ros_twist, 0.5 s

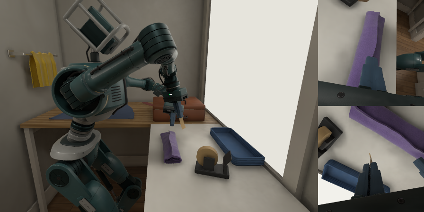R 411 -38 182, 27 -2 -96, -66 72 -20, 1. L 386 78 99, -11 -77 -63, -98 -2 19, 0. Base. Camera 315 -799 415, 0 97 -24, 100 0 0

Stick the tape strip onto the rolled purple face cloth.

right_twist: {linear: {x: -0.049, y: 0.045, z: -0.040}, angular: {x: -0.24, y: 0.04, z: 0.99}}
right_gripper: {position: 0.000}
left_twist: {linear: {x: 0.000, y: 0.000, z: 0.000}, angular: {x: 0.00, y: 0.00, z: 0.00}}
left_gripper: {position: 0.000}
cmd_vel: {linear: {x: 0.000, y: 0.000}, angular: {z: 0.000}}
